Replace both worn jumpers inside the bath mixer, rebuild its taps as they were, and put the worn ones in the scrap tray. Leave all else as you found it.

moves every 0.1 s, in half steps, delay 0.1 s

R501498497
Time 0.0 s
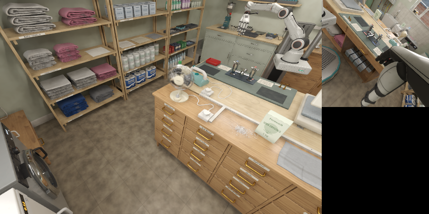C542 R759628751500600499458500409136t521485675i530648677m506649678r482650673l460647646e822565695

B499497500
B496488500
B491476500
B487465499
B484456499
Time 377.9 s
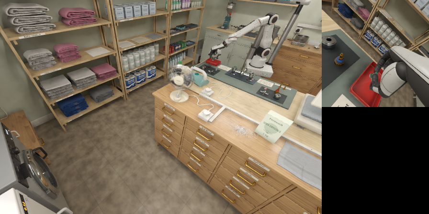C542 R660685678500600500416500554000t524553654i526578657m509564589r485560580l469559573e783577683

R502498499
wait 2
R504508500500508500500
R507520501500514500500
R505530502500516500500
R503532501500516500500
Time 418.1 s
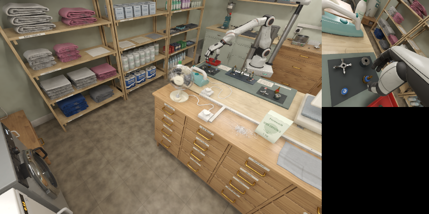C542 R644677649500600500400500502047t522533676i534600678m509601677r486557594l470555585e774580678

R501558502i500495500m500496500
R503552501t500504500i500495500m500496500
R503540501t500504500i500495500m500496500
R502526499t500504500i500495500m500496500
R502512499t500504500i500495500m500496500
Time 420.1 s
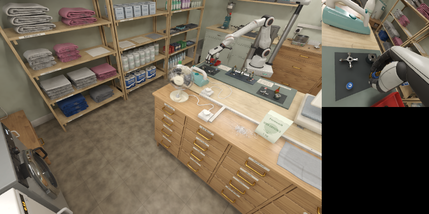C542 R648684646500600500400500491023t522544676i534586678m509591678r486558583l470558575e772581678

R574452453499478498500r499502498l500501498
R581456450499478498500
R581460450499480498500
R583460449499480498500r500502499
R582462447499478498500
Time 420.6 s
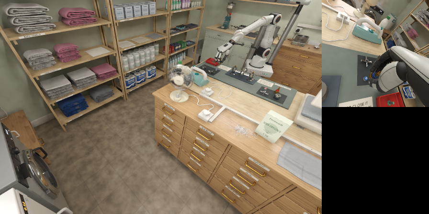C542 R668672633499600500404499471023t522544676i534586678m509591678r486560580l469560573e790575681

R582464447498478496500
R582468447498478496500
R582472447499478498500
R577482451499478498500
R566496460498480496500
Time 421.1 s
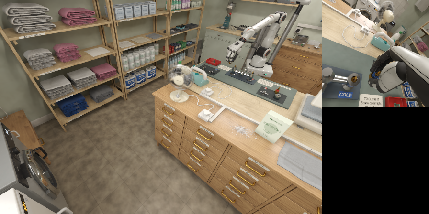C542 R690664619498600500412499452023t522544676i534586678m509591678r486561580l469560572e805573686

R550504469498482496500
R534504478498486496500
R521502487
R509500494499498498500
R502498499
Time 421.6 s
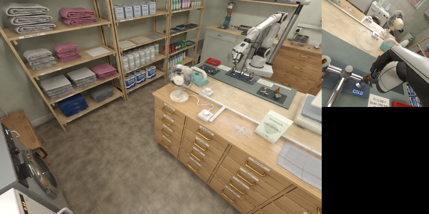C542 R700664612500600500419500442023t522544676i534586678m509591678r486561580l469560572e809573689

hold
hold
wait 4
R500500500
R502502499
R503504497
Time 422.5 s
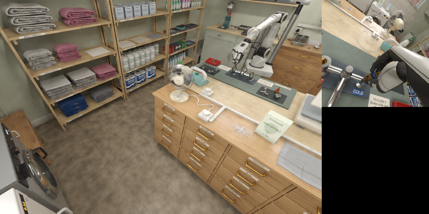C542 R700664612500600500419500442023t522544676i534586678m509591678r486561580l469560572e809573688

R502506499
R500508500
R501508502
R501508502
R502508499
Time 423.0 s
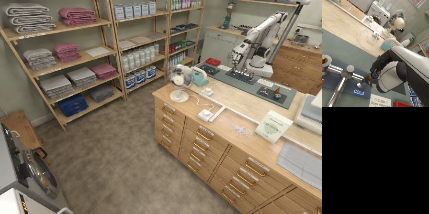C542 R700667612500600500419500442023t522544676i534586678m509591678r486561580l469560572e808573688

R502508499
R503508501
R501508502
R500508500
R500508500
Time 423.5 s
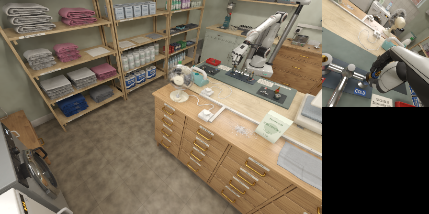C542 R700669612500600500419500442023t522544676i534586678m509591678r486561580l469560572e808573688

R502508499
R500498500
hold
hold
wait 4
R501498502500504500500
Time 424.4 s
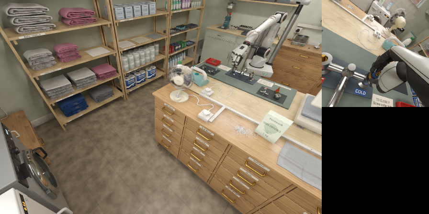C542 R700670612500600500419500442023t522543676i534585678m509590678r486561580l469560572e807573687

R499498503500510500500
R499500503500516500500
R499500503500524500500
R499500503502532499500
R499500503502538499500
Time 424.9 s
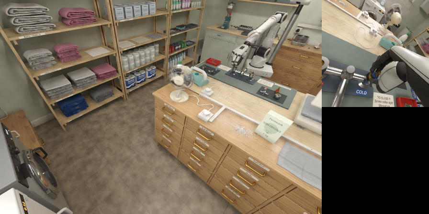C542 R700670612500600499412500452023t522543676i534585678m509590678r486561580l469560572e808573688

R499500503500546500500
R500500504500552500500
R499500503502560499500t500520494i498489496m499489495
R499500503502568499500
R499500503502580499500
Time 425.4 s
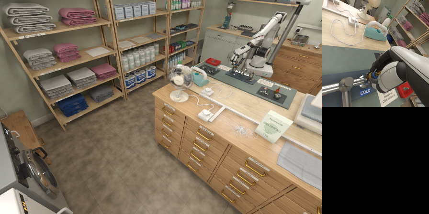C542 R700671612500600499400500496023t523544676i534586678m509590678r486561580l469560572e805573685

R500500504502590499500
R500502504502596499500
R502502504504596498500
R502502504503598497500
R502502504500602496500
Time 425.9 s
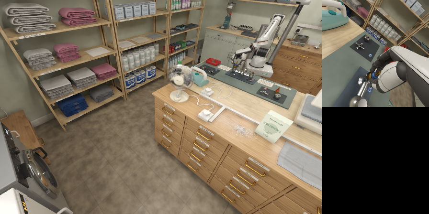C542 R699671612498600499432500573023t523543676i534585678m508590677r486561580l469560572e791577668

R502502504500604496500
R503502501500604496500
R503502501498602496500
R503504501498604496500
R504504500498604496500
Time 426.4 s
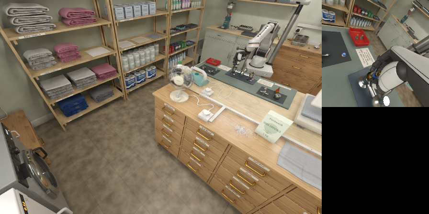C542 R699671612498600500523500597023t522543676i534585678m508590677r486561580l469560572e770590650

R504504498497602497500
R504504498497596497500
R502504499495586498500
R501504497495572498500
R501504497495554498500
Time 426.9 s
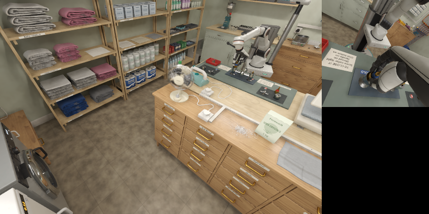C542 R699671613499600502592500539023t522544676i534585678m508590677r486561580l469560572e756599652

R501504497496536500500t499520494
R500502496496514500500
hold
R500504496
hold
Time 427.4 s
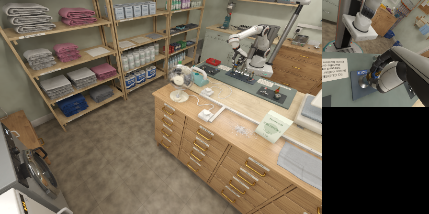C542 R699671613500600502599499510023t522544676i534585678m508590677r486561580l469560572e755598656

hold
R502498499500500500500
hold
hold
hold
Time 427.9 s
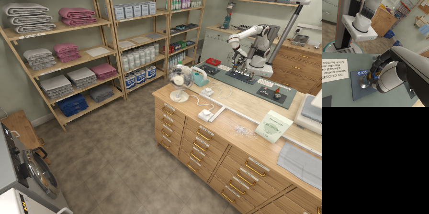C542 R699671613501600503600499510023t522544676i534585678m508590677r486561580l469560572e755598656

R503498501500500500500
hold
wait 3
R503498501500500500500m501490497
hold
hold
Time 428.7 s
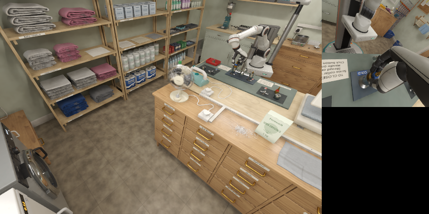C542 R699671613501600503600499510023t522543676i534585677m509590677r486561580l469560572e755598656

hold
R501502497496496502500t500513497i498493498m499493498l499500500
R502504495494494500500t500503499i500498499m500498499r501500500
R501504493494492500500t500499500i500501500m500501500
R500504494498488501500t499499500i500501500
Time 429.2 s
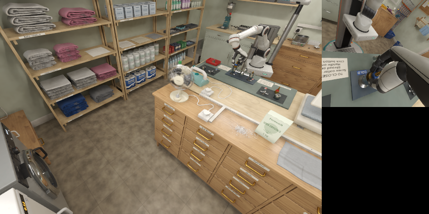C542 R699671613500600500599500512025t523543676i535586678m509591677r486561580l468559572e755597656

R502504495500478500500t498498500i499501500m500502500r499500500l501500500
R503504497500468500500t499497500i499501500m500502500
R501500497500450500500t499497500i499502500m500503500
R500498500501432502500i500501499m500501500
R502500499501416502500i500500499
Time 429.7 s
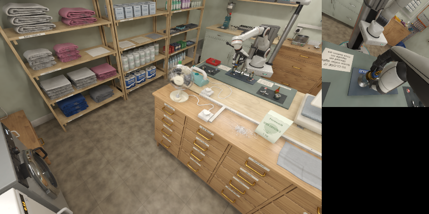C542 R699672612500600499590500544033t521539677i534591678m510594678r486561580l468560572e756599652

R503498501501400502500
R503498501503396501500
R503496501503396501500i499498499
R502496499503396501500
R502496499501394502500
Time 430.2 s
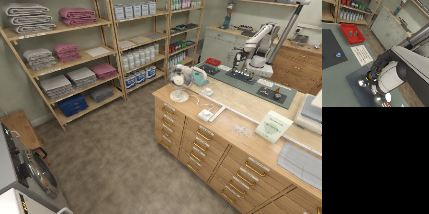C542 R699672612501600499518501598033t521538677i534591677m510594677r486561580l468560572e769592650

R503496501501396502500i500499500
R503496501501396502500
R503496501500396504500
R504496500499398503500
R505496502499400503500i500503501r500499502l501500502
